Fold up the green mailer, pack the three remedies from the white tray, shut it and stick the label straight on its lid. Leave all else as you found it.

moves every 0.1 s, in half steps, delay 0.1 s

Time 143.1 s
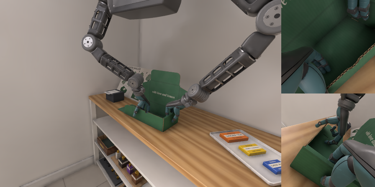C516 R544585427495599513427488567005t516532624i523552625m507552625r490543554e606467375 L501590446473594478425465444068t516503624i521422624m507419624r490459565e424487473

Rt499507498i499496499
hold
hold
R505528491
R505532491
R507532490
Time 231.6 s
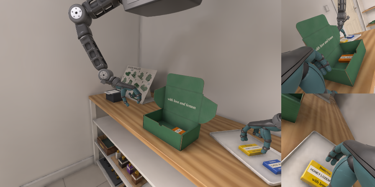C516 R624587378500600500477500597068t515505624i524588625m506588625r490540566e615456328 L489565433532593481406534505047t515484624i523422625m506422626r490460566e413451466

R500500500
R500502500
R500508500
R500512500
R500512500
R499510501
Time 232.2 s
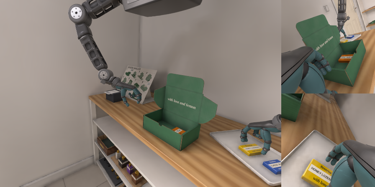C516 R624588378500600500478500597068t515505624i524588625m506588625r490540566e615457329 L489565433532593481406534505047t515484624i523422625m506422625r490460566e413451466

R500512500
R500512500
R500512500
R500512500
R500512500
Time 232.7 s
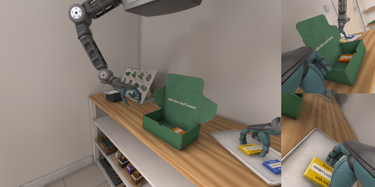C516 R624591378500600500478500597068t515505624i524588625m506588625r490540566e614460330 L489565433532593481406534505047t515484624i523422625m506422625r490460566e413451466

R500512500
R500500500
hold
hold
hold
